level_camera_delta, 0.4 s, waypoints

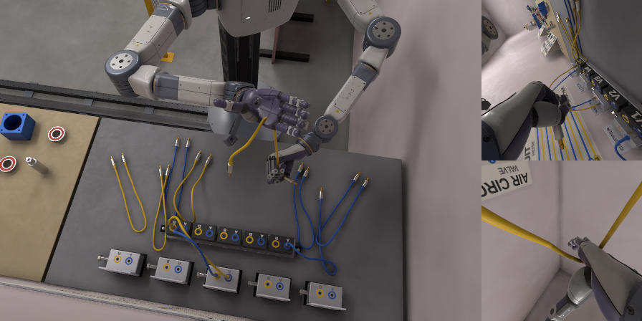R 21 574 327, -30 -83 -46, 91 -9 -41, 96, tips 15 -35 107, 21 129 108, 4 129 109, -12 130 105, -30 123 86. L 90 993 326, -22 26 -94, 97 -2 -23, 0, tips 35 -67 101, 20 -42 62, 6 -40 64, -10 -38 58, -22 -38 54. Base. Camera 1184, -1 92 38, 100 1 0

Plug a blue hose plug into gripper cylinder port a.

R494474500502500497500t500500500m500500500l500501498 L501513501497501500500t499501500i502499500m500500500r500500500l500501500
